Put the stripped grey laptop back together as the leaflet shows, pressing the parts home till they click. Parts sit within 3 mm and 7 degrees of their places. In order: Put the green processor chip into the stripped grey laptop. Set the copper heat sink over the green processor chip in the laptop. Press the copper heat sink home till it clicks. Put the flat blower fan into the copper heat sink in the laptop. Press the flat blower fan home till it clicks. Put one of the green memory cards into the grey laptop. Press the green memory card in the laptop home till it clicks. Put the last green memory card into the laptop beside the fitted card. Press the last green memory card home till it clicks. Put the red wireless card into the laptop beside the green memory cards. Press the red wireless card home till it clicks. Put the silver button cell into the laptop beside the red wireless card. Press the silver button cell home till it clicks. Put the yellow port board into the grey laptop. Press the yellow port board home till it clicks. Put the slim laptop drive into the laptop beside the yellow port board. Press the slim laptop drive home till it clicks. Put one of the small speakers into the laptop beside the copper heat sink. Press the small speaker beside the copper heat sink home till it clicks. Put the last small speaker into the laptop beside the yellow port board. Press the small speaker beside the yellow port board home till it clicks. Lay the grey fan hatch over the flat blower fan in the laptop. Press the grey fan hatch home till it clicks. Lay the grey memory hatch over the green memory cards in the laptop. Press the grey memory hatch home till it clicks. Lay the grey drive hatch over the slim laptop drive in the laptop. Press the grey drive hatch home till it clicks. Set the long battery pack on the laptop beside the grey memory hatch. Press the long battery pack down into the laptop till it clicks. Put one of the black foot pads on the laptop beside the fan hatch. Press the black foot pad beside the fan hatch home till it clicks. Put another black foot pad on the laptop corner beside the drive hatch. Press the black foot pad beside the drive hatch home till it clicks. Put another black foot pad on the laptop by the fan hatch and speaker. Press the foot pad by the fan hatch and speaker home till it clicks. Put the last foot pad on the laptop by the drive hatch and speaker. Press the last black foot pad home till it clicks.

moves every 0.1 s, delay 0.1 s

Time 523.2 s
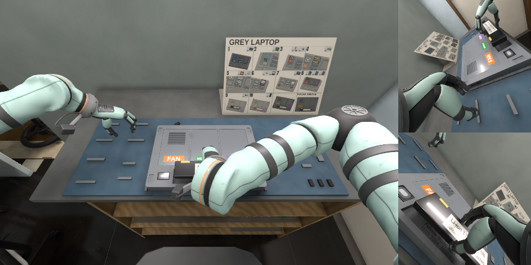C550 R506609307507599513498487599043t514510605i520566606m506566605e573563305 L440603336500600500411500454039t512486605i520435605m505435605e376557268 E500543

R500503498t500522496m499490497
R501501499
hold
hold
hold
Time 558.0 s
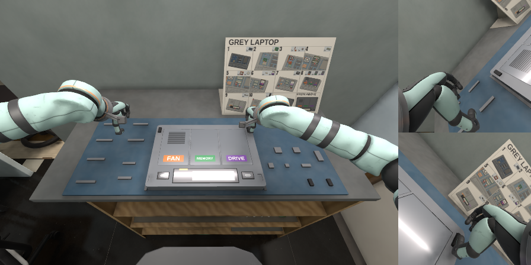C550 R547621358500600506500494600017t513519588i514561592m505537562e606577285 L440603343500600500497500400032t513491592i513430592m505464562e379554275 E500543

hold
Rt501498504
R502504501t501497505
R502497501
R501488500t501496505
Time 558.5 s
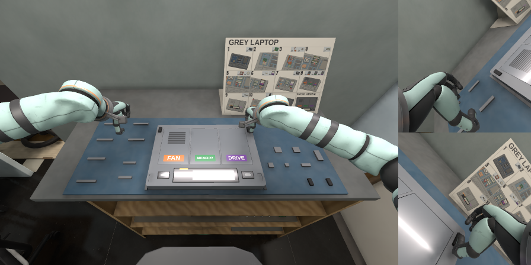C550 R547621359500600505500495600017t514519589i514561592m505537562e605577286 L440603343500600500497500400032t513491592i513430592m505464562e379555275 E500543

R501482499
R501484497t500500499
Rt500502498
hold
R500499500
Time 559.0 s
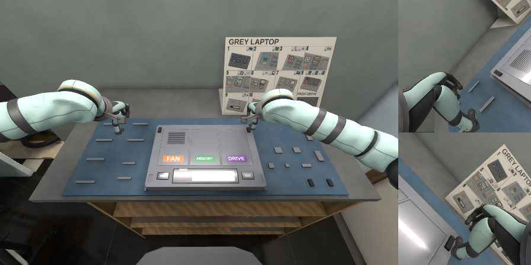C550 R547615358500600506500494600019t514517591i514561592m505537562e606574285 L439603343500600500497500400032t513491592i513430592m505464562e379554274 E500543

R500499500t500503500i501497500
R502496497500498500500t499501499i500498499
R504493494500496500500t500503499i501496499m500500499
R508492488500491500500t500503500i500497500m500500501
R513493483499486500500t500501500i500498500m500500499
